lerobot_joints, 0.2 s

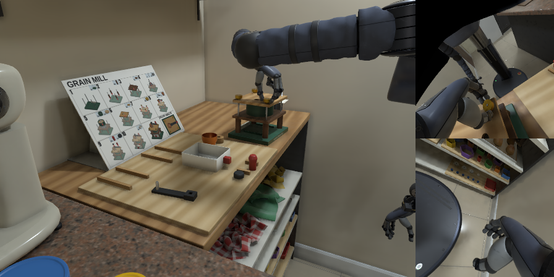R joints -24 12 -7 50 26 -10 -13, 96 -291 487, -37 0 -93, 93 0 -37, 60, tips 15 9 125, 21 84 126, 4 85 125, -12 85 122, -28 87 109. L joints 80 26 -80 73 115 -106 -107, 498 117 1069, 0 0 -100, 93 36 0, 21, tips 15 -29 124, 24 -66 126, 6 -63 125, -11 -43 56, -22 -42 51. Torso joints 799. Camera -155 956 1308, 71 -61 -35, -65 -76 -1
{"right_j1.pos": -24.0, "right_j2.pos": 11.6, "right_j3.pos": -7.1, "right_j4.pos": 49.7, "right_j5.pos": 25.9, "right_j6.pos": -10.3, "right_j7.pos": -12.6, "right_grip.pos": 63, "right_thumb_x.pos": 15.0, "right_thumb_y.pos": 9.2, "right_thumb_z.pos": 124.5, "right_index_x.pos": 21.0, "right_index_y.pos": 84.4, "right_index_z.pos": 125.7, "right_middle_x.pos": 4.1, "right_middle_y.pos": 84.7, "right_middle_z.pos": 125.4, "right_ring_x.pos": -12.4, "right_ring_y.pos": 84.9, "right_ring_z.pos": 121.7, "right_little_x.pos": -27.5, "right_little_y.pos": 86.7, "right_little_z.pos": 109.4, "left_j1.pos": 80.1, "left_j2.pos": 25.6, "left_j3.pos": -79.5, "left_j4.pos": 72.8, "left_j5.pos": 114.8, "left_j6.pos": -106.4, "left_j7.pos": -106.8, "left_grip.pos": 22, "left_thumb_x.pos": 14.7, "left_thumb_y.pos": -28.6, "left_thumb_z.pos": 124.3, "left_index_x.pos": 23.5, "left_index_y.pos": -66.2, "left_index_z.pos": 125.5, "left_middle_x.pos": 6.2, "left_middle_y.pos": -63.1, "left_middle_z.pos": 124.8, "left_ring_x.pos": -10.5, "left_ring_y.pos": -42.6, "left_ring_z.pos": 56.0, "left_little_x.pos": -21.9, "left_little_y.pos": -41.9, "left_little_z.pos": 51.1, "t1.pos": 799.3}

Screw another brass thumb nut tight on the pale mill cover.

{"right_j1.pos": -24.0, "right_j2.pos": 11.6, "right_j3.pos": -7.0, "right_j4.pos": 49.7, "right_j5.pos": 25.9, "right_j6.pos": -10.4, "right_j7.pos": -12.6, "right_grip.pos": 63, "right_thumb_x.pos": 15.2, "right_thumb_y.pos": 9.0, "right_thumb_z.pos": 124.5, "right_index_x.pos": 21.0, "right_index_y.pos": 83.7, "right_index_z.pos": 125.6, "right_middle_x.pos": 4.0, "right_middle_y.pos": 84.2, "right_middle_z.pos": 125.4, "right_ring_x.pos": -12.5, "right_ring_y.pos": 85.4, "right_ring_z.pos": 121.7, "right_little_x.pos": -27.5, "right_little_y.pos": 86.5, "right_little_z.pos": 109.4, "left_j1.pos": 79.9, "left_j2.pos": 26.0, "left_j3.pos": -79.4, "left_j4.pos": 73.3, "left_j5.pos": 114.5, "left_j6.pos": -106.0, "left_j7.pos": -107.0, "left_grip.pos": 26, "left_thumb_x.pos": 15.0, "left_thumb_y.pos": -27.5, "left_thumb_z.pos": 124.2, "left_index_x.pos": 23.6, "left_index_y.pos": -68.2, "left_index_z.pos": 125.5, "left_middle_x.pos": 6.2, "left_middle_y.pos": -64.9, "left_middle_z.pos": 124.8, "left_ring_x.pos": -10.7, "left_ring_y.pos": -42.9, "left_ring_z.pos": 55.7, "left_little_x.pos": -21.3, "left_little_y.pos": -41.4, "left_little_z.pos": 51.3, "t1.pos": 799.3}
